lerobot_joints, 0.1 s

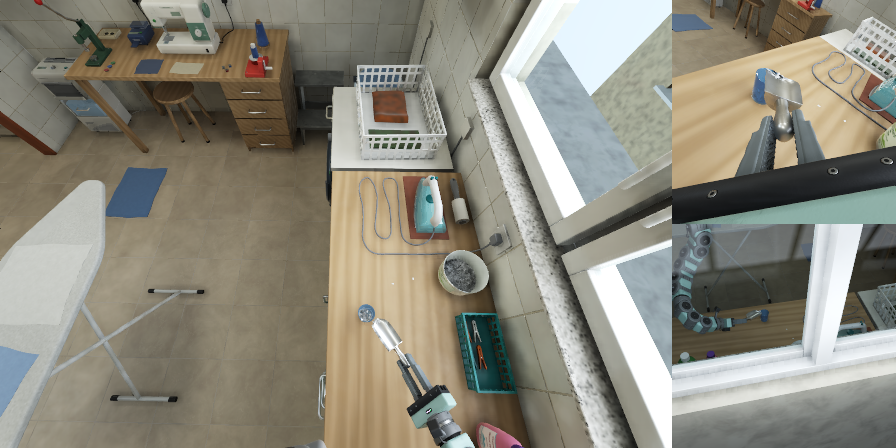R joints 41 0 24 17 110 -34 30, 373 -143 122, 53 74 -42, 79 -25 57, 21. Torso joints 525. Base. Camera 274 34 974, 39 24 -89, 53 -85 0
{"j1.pos": 41.0, "j2.pos": 0.3, "j3.pos": 24.0, "j4.pos": 17.1, "j5.pos": 110.1, "j6.pos": -34.4, "j7.pos": 29.8, "grip.pos": 19, "t1.pos": 525.2, "forward.pos": 0.0, "left.pos": 0.0, "turn_left.pos": 0.0}

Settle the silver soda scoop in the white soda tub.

{"j1.pos": 41.8, "j2.pos": -0.3, "j3.pos": 23.9, "j4.pos": 18.2, "j5.pos": 110.2, "j6.pos": -33.6, "j7.pos": 28.4, "grip.pos": 0, "t1.pos": 525.2, "forward.pos": -0.1, "left.pos": 0.1, "turn_left.pos": 0.0}
